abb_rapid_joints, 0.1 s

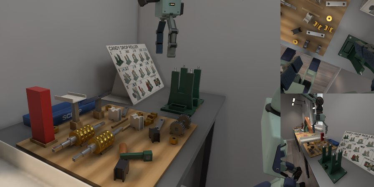R joints 11 6 -4 109 0 65 -54, 420 -102 255, -1 0 -100, 64 -77 0, 129. Torso joints 326. Base. Camera 150 548 312, 47 -84 -28, -87 -49 3
MoveAbsJ [11.1,6.3,-3.7,109.2,0.2,64.8,-54.5], vmax, fine, tool0;
g_MoveTo 128.9;
Set_torso [326.1];
Set_base [0.0,0.0,0.0];

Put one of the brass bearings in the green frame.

MoveAbsJ [9.6,9.0,-1.0,113.0,0.6,57.9,-65.0], vmax, fine, tool0;
g_MoveTo 88.9;
Set_base [-0.2,-0.1,0.0];
